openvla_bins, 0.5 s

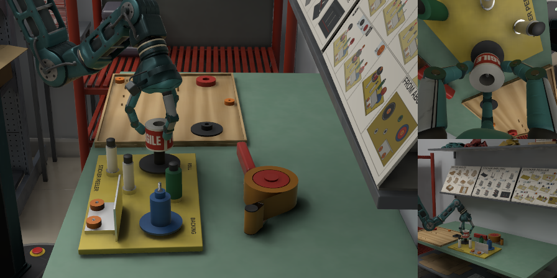R -106 -25 1354, -1 90 44, -53 -38 76, 52, tips 0 -35 152, 29 17 152, -30 17 152. Base. Camera 688, 1 -90 -44

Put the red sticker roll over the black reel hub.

128 154 141 128 128 128 64 128 128 128 128 128 128 128 128 128 128 128 128
